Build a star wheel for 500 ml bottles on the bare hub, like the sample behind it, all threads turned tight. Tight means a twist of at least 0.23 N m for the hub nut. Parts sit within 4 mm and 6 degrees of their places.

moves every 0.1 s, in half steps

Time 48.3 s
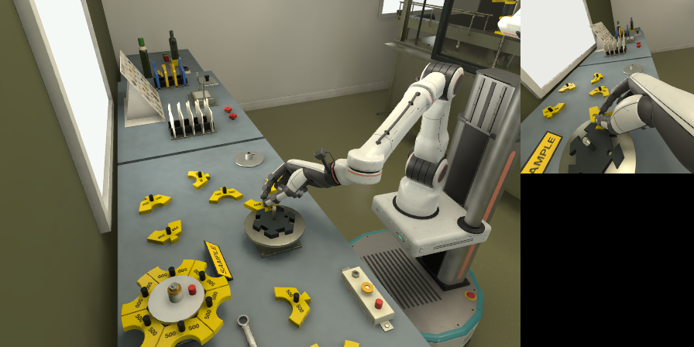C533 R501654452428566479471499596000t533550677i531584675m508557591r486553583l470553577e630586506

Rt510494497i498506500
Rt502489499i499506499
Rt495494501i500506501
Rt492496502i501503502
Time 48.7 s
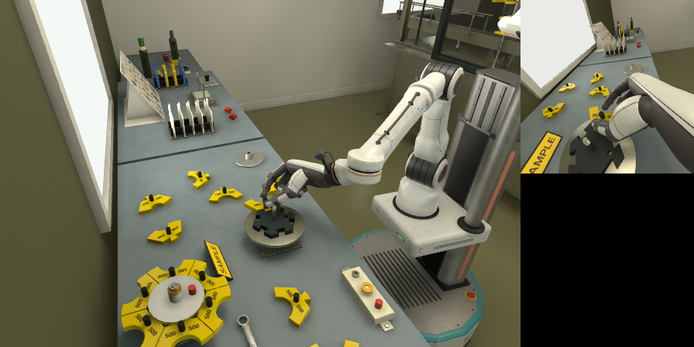C533 R501655452428566479471499596014t535540676i530593676m508557591r486553583l470553577e630586506

Rt494501501i500498501
Rt497502500i500498501
hold
Rt499501500i500501501
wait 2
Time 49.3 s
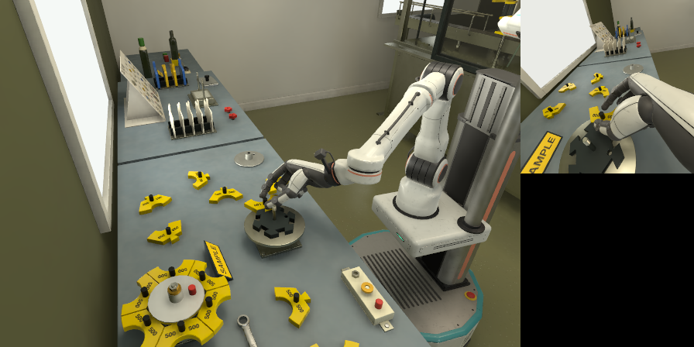C533 R501654452428566479471499596011t531542677i530592678m508557591r486553583l470553577e630586506

R500488504
R499476506
R490468519500508498500
R480466536500516498500
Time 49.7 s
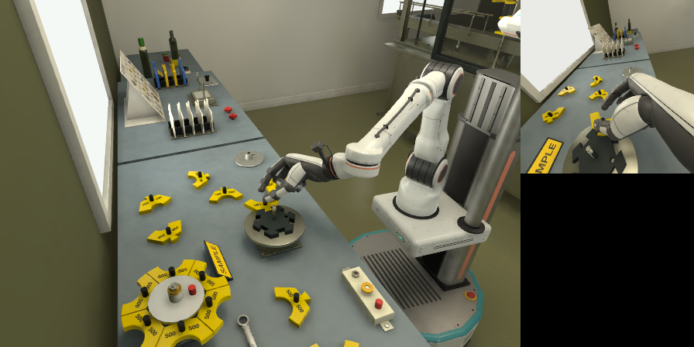C533 R499649455428567482475499597011t531542677i530592678m508557591r486553583l470553577e630586506

R467482554500524500500
R462502562500530500500
R460516562500532500500
R462520560500534502500
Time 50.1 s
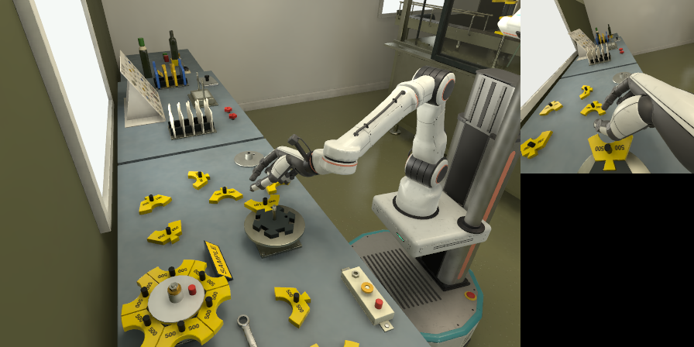C533 R492650467426568496494500600011t531542677i530592678m508557591r486553583l470553577e622589502

R462524558500532502500
R463526554500528500500
R471526549500522500500
R478524538500516502500
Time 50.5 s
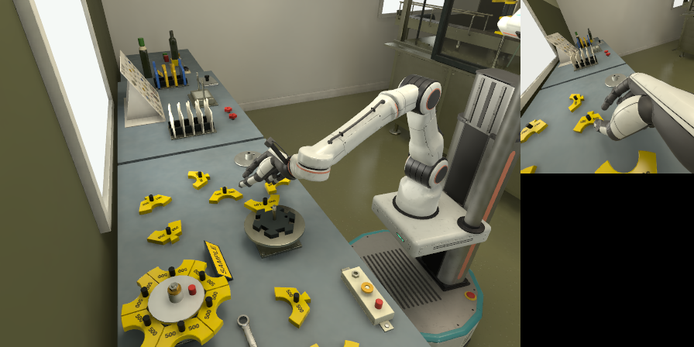C533 R484656479427568511515500599011t531542677i530592678m508557591r486553583l470553577e612594498

R488518523
R497514510
hold
hold
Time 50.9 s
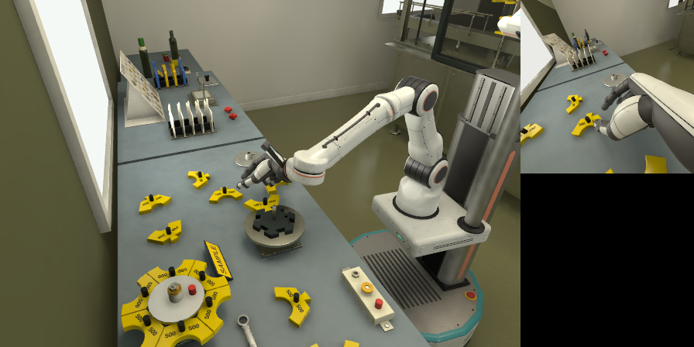C533 R482659482427567514518500598011t531542677i530592678m508557591r486553583l470553577e610595497

hold
hold
R488504503
R475510507
R457518513
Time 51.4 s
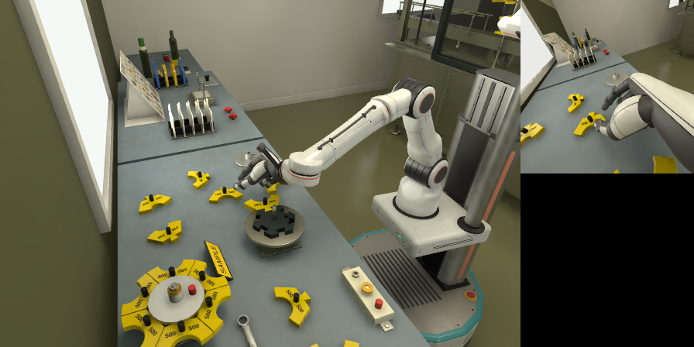C533 R478661483427567514518500598011t531542677i530592678m508557591r486553583l470553577e607596496

R445522516500500500500
R449526513
R463526510
R477522508
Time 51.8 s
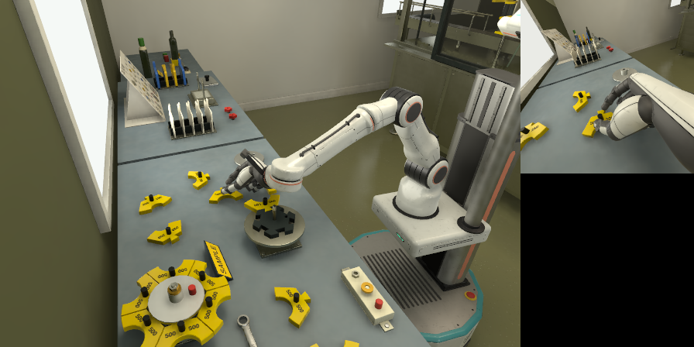C533 R468667485428568514518500598011t531542677i530592678m508557591r486553583l470553577e599601494

R488516505
R496506502
hold
hold
hold
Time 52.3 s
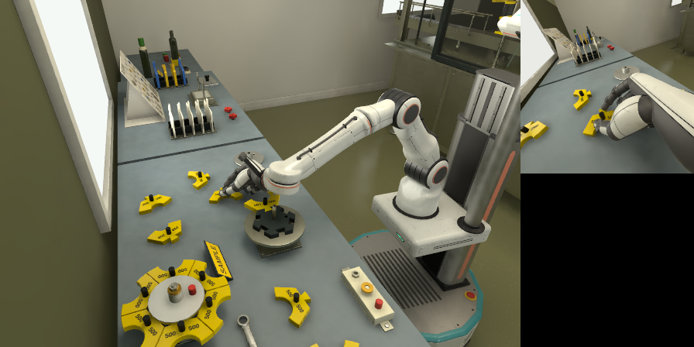C533 R467669486427567514518500598011t531542677i530592678m508557591r486553583l470553577e597603494

Rt499510501i501491499
Ri501488497
Rt500511500i500488496
Ri499488495
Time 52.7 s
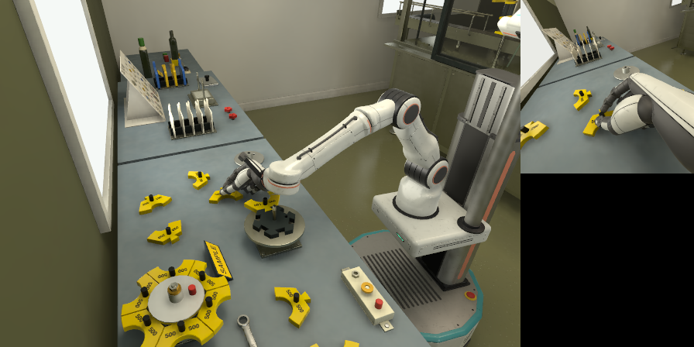C533 R467669486427567514518500598000t530550678i531582675m508557591r486553583l470553577e597603494

Rt500509498i499488495
Rt500514496
Rt500517495i499488495
Rt502519494
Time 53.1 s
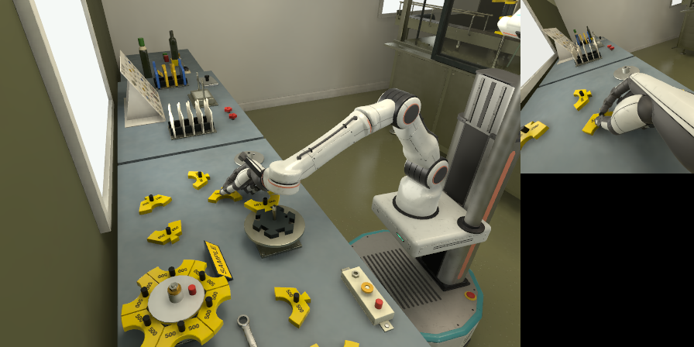C533 R467669486427567514518500598000t530550678i531580675m508557591r486553583l470553577e597603494

Rt503521494
Rt503523493
hold
hold
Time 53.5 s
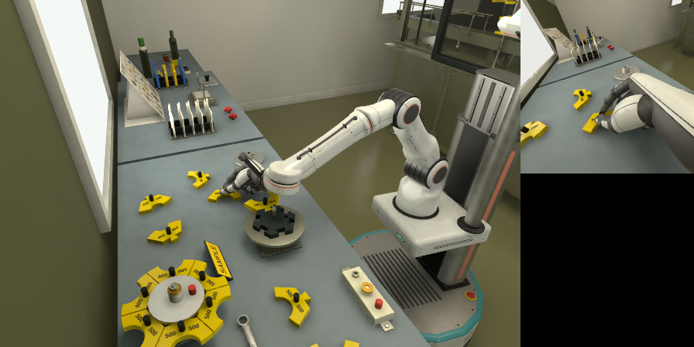C533 R467669486427567514518500598000t531553678i531582675m508557591r486553583l470553577e597603494

R502486502
R502468500
R506442495
R513424487500498500500
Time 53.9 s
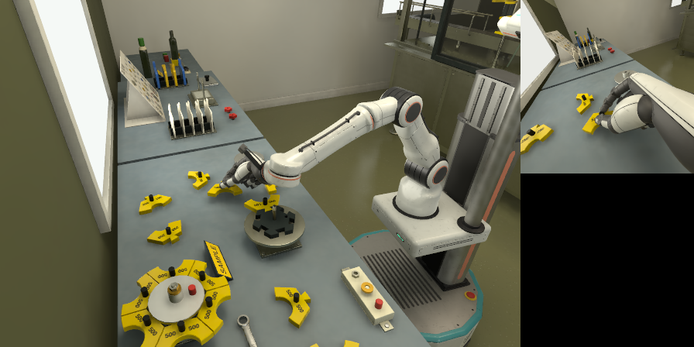C533 R467660485427567513518500598000t531553678i531582675m508557591r486553583l470553577e599602494

R525416467500496500500
R537424450500494500500
R546436435500494500500
R553450426500494500500
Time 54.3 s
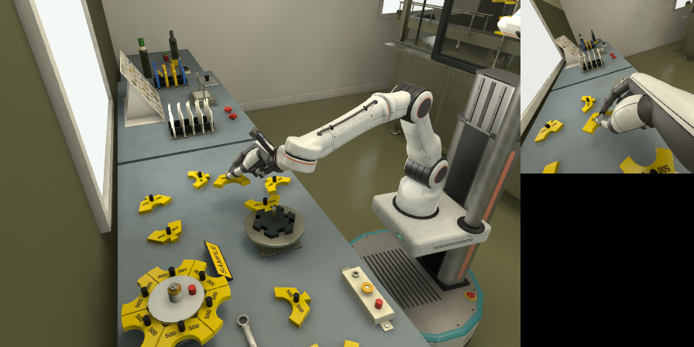C533 R476645472427568510514500599000t531553678i531582675m508557591r486553583l470553577e605598493

R556458418500492500500
R556464418500492500500
R558468418500492500500
R558470418500492500500
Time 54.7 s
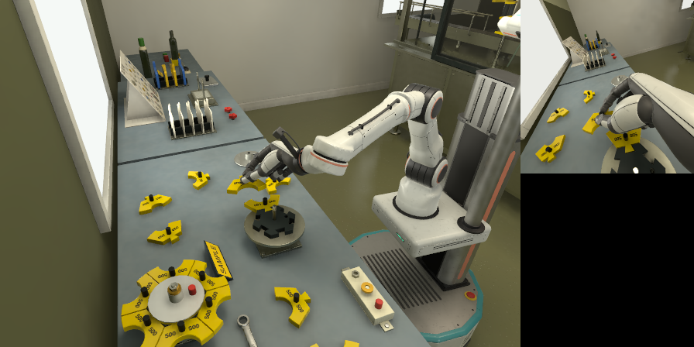C533 R489637454426568506508499600000t531553678i531582675m508557591r486553583l470553577e610597489

R556470418500492500500
R556470418500492500500
R558470418498492500500
R558474418498492500500
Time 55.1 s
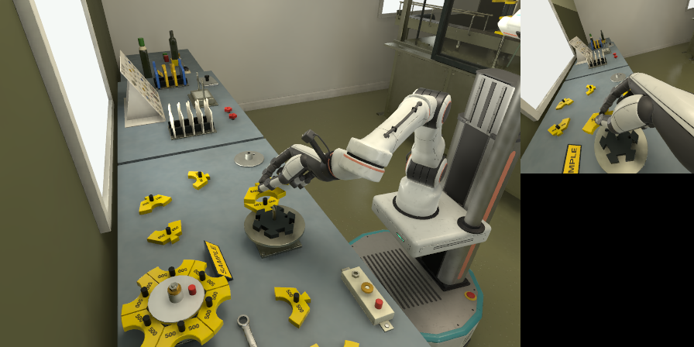C533 R501630435426567502502500600000t531553678i531582675m508557591r486553583l470553577e614598483

R558488418500492500500
R554510420500492500500
R544542435500494500500
R532566456500494500500
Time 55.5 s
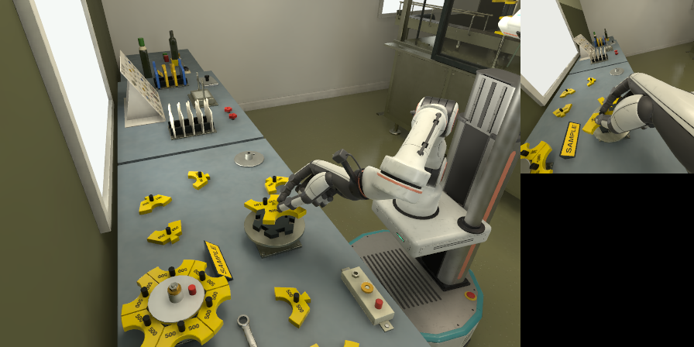C533 R512636419426568499497499600000t531553678i531582675m508557591r486553583l470553577e617601476

R516572478
R508560495498496498500
R502542502
R502524502
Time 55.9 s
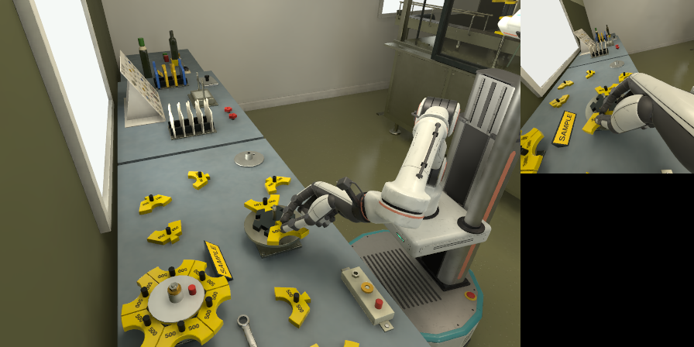C533 R513648417426568497495499600000t531553678i531582675m508557591r486553583l470553577e618602475

R502510502
hold
R502498504500500500500
hold
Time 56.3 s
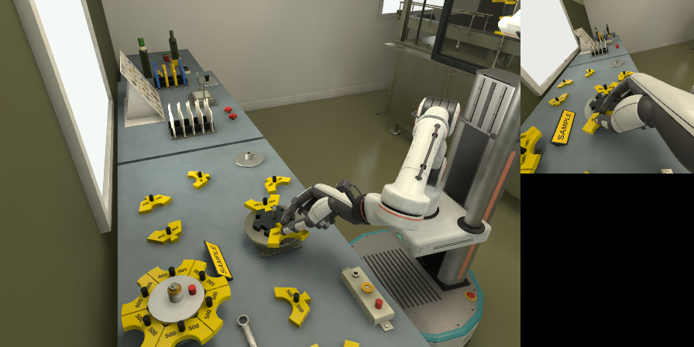C533 R514649417427568497495500600000t531553678i531582675m508557591r486553583l470553577e618601475

hold
R500500502
R500504502
R500508504
R500510504498500500500
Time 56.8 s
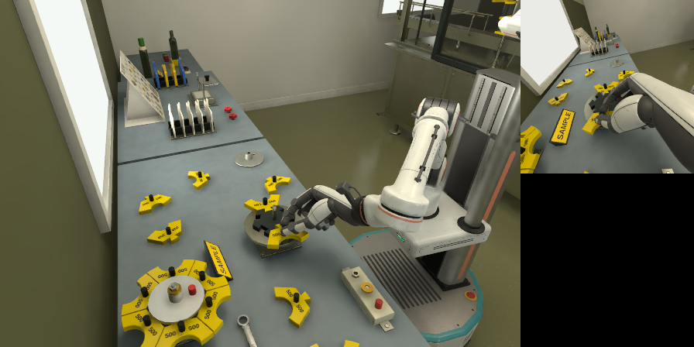C533 R513650417427568497495499600000t531553678i531582675m508557591r486553583l470553577e618602475

R502508502
R502508502
R502510502
R500498502
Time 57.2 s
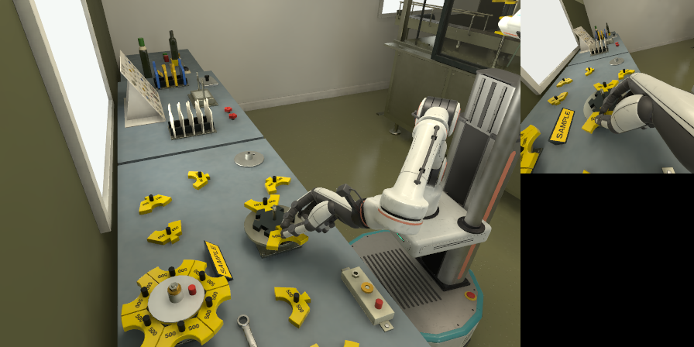C533 R514652417426567496495500600000t532553678i531582675m508557591r486553583l470553577e618601475

hold
hold
hold
R502496504
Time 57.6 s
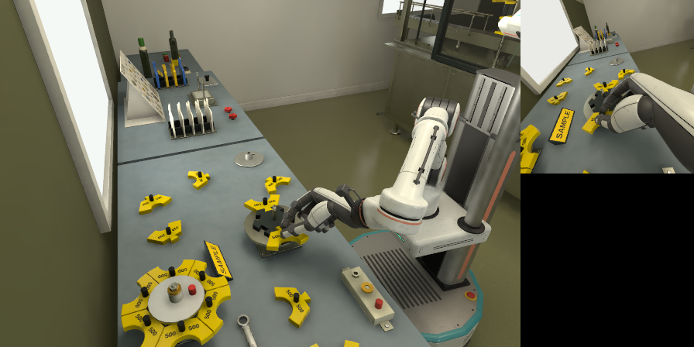C533 R513652417427568496495500600000t532553678i531582675m508557591r486553583l470553577e618602475

hold
hold
R500500502
hold
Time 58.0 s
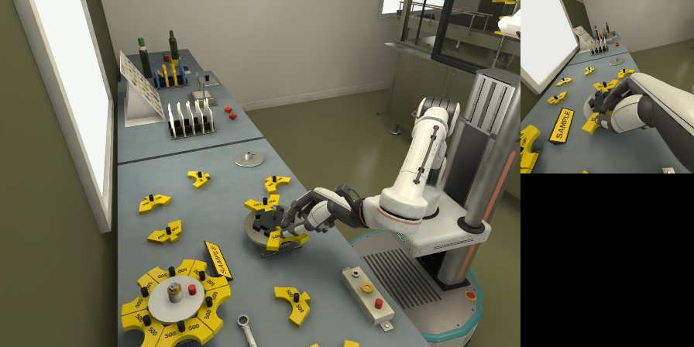C533 R513652417427568496495500600000t532553678i531582675m508557591r486553583l470553577e618602475

R500502504
R502502504
R502504502
R502502502
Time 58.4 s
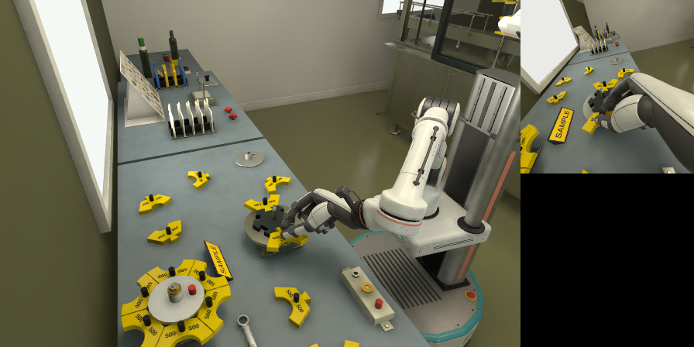C533 R513653417427568496495500600000t532553678i531582675m508557591r486553583l470553577e618602475

R500502504
R500502504
R500502502
R500502502
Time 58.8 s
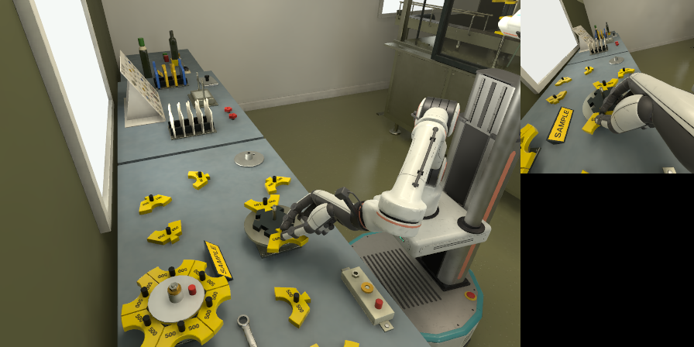C533 R513654417427568496495500600000t531553678i531582675m508557591r486553583l470553577e618602475

R502502502
R502502502
R500502502
R500502504
R500504504
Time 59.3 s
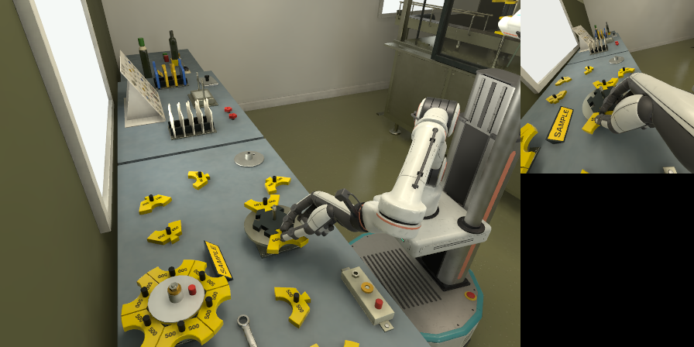C533 R513655417427568496495500600000t532553678i531582675m508557591r486553583l470553577e618602475

hold
R500502502
R500500504
R500498504
hold
R500496504
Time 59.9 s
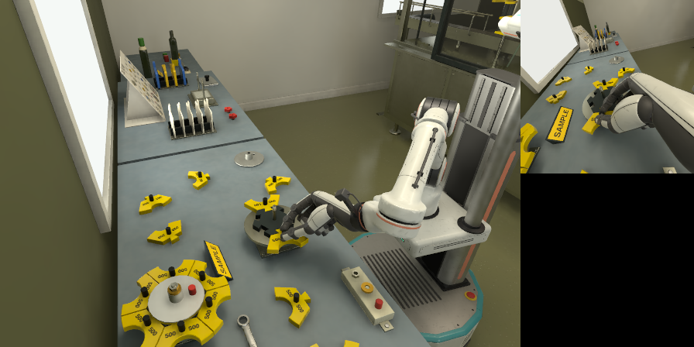C533 R513655417427568496495500600000t532553678i531582675m508557591r486553583l470553577e618602475

hold
R502498504
R502500504
R502502504
R502502502
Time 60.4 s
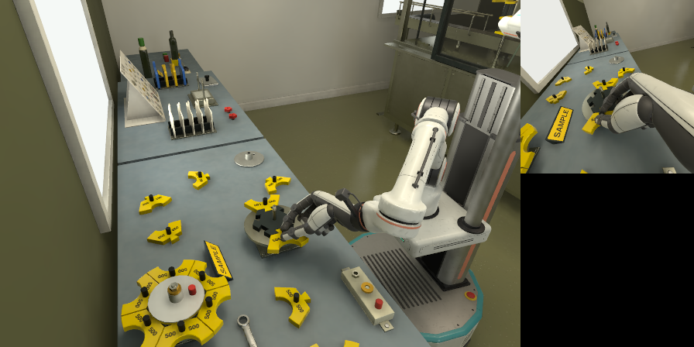C533 R513655417427568496495500600000t532553678i531582675m508557591r486553583l470553577e618601475

R502504502
hold
R500504502
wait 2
R502500500
hold
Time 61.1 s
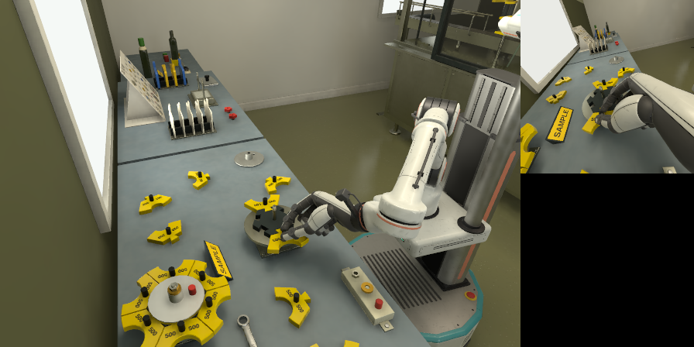C533 R514655417427568496495500600000t532553678i531583675m508557591r486553583l470553577e618602475

R502500500
R498496498
R498498498
R498498502
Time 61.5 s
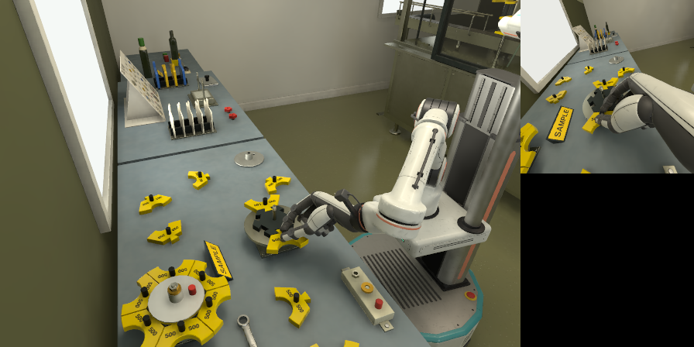C533 R513655416427568496495500600000t531554678i531583675m508557591r486553583l470553577e617602475

R498496504
R500498504
hold
R500502502
